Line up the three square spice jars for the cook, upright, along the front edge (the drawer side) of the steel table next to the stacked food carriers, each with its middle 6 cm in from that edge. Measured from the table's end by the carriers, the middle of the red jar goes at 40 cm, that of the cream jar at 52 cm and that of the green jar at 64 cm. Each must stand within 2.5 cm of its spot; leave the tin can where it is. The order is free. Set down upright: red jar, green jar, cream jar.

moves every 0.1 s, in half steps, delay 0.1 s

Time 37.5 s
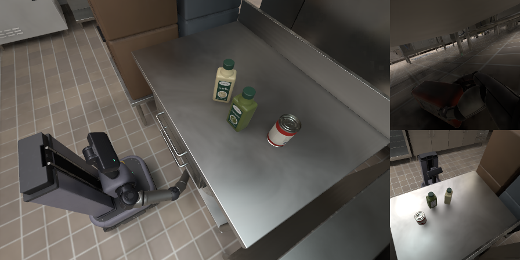C558 R538859387555540573580499440053t513507604i518573605m503573605r490572602e467809310

R490498490e501506482
R481498479
R470498460
R460500445
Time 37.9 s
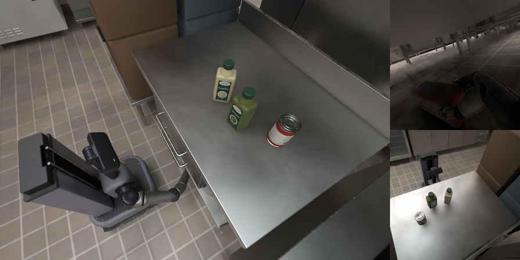C558 R537859385555540573580499440053t512507604i517573605m503573605r489572602e468809308

R455500431500498500500
R454500422500496500500
R457500414
R461500412500496500500
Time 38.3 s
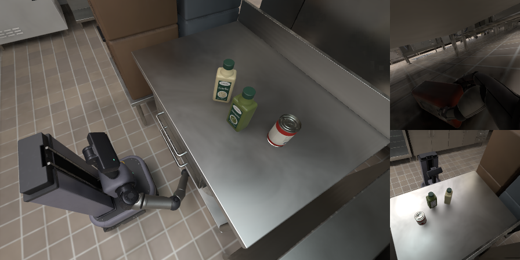C558 R529859374554540574581499441053t512507604i517573605m503573605r489572602e469808295

R464500409500496500500
R467500410500494500500e489484406
R468500409500494500500e483484408
R470500407501494502500
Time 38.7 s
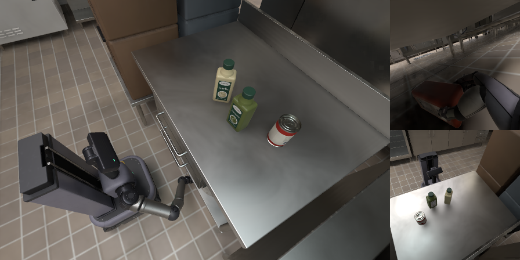C558 R522859358552540576583499444053t513507604i517573605m503573605r489572602e468805276

R471500406501494502500
R474500407500494500500
R476500405500494500500
R476500405
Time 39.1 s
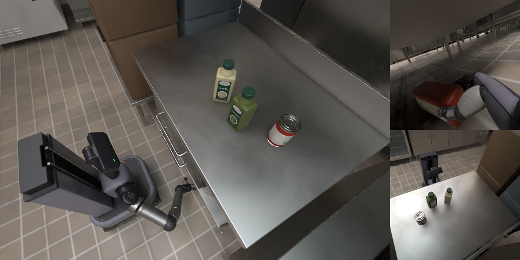C558 R518859345549540577585499447053t513507604i518573605m503573605r489572602e465802266

R477500404500496500500
R477500404500494500500t501532493i500478497r501495500
R477500404498494501500
R477500404498494501500
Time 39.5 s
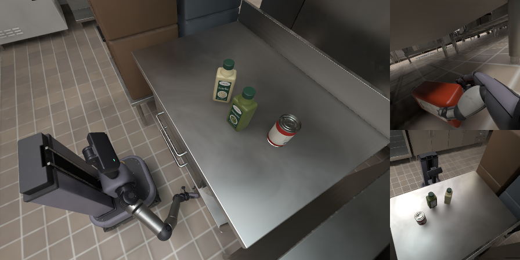C558 R514859327546540579586499450053t513507604i518573605m503573605r490572602e458795251

R477500404500494500500
R476500405500494500500
R476500405
R476500405500496500500
